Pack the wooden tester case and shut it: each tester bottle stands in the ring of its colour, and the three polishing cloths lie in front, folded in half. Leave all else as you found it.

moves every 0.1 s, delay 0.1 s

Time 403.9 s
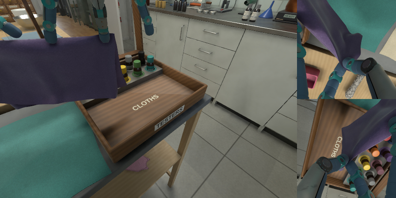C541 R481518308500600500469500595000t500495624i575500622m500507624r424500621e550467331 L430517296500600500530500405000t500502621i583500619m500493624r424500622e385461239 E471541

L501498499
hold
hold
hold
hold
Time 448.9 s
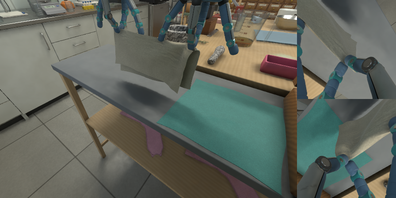C541 R525526324500600498550502586000t500495623i575500622m500507623r419500620e583466281 L479526352500600499449499414000t500506624i575500622m500493623r425500622e419466312 E513541

R521486483498494500500 L516486473498493500500
R522488483498493500500 L517488473498494500500
R523490484498493501500 L518489474498494500500
R524492484498494501500 L519491474498493501500
R525494485498494500500 L520493474498493501500e514494501
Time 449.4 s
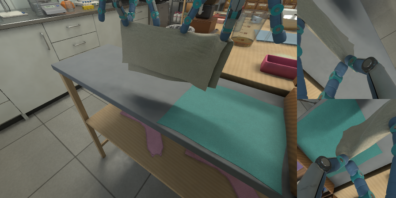C541 R538519314498600494538506592000t500495623i575500622m500507623r419500620e600461275 L489519337499600495462495408000t500506624i575500622m500493623r425500622e423462312 E513541

R525496485498493500500 L521495474497494500500e513494500
R525497486498493501500 L521497474498494500500e514496500
R526499486497494501500 L522499475498493501500e516499500
R526498486498494500500 L523498476498493501500e518500500
R525499486498493500500 L522498475498494500500
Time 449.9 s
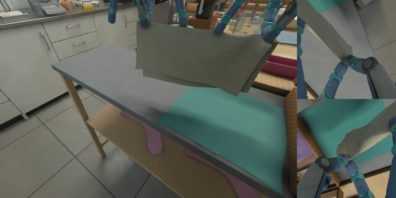C541 R551518308498600490528510596000t500495623i575500622m500507623r419500620e610461269 L499518325498600491473491404000t500506624i575500622m500493623r425500622e429460312 E513541

R525499486498493500500 L522498474498494500500
R525499486498494500500 L523498475498493500500
R525499486498494501500 L523498475498493500500
R525499487498493501500 L523498475498494501500
R525499487498493500500 L523499475498494501500
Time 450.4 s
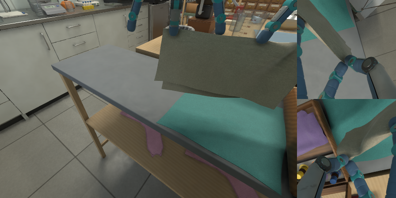C541 R565518300499599487516513598000t500495623i575500622m500507623r419500620e620461261 L512518311499599487485487402000t500506624i575500622m500493623r425500622e440460312 E513541

R525499486498494500500 L523499475498493500500
R524498486498494501500e515497481 L523498475498493500500
R524499487498494501500e513496482 L523498475498494500500
R524499487498494500500 L523499475498494500500
R523499487498494500500 L522499477498494501500
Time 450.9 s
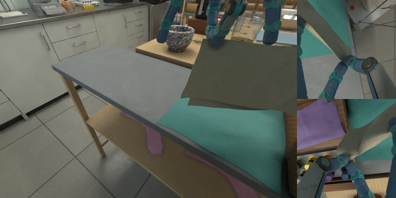C541 R580519293499598482502518598000t500494623i575500622m500507623r419500620e630460249 L526518297500598483498483402000t500506624i575500622m500493623r425500622e455461309 E513541

R520499488499494500500 L520498479498494501500
R515499491499495500500 L515498483499496500500
R510498494499497500500 L510499489500497500500
R504498497 L504499495
L501499498
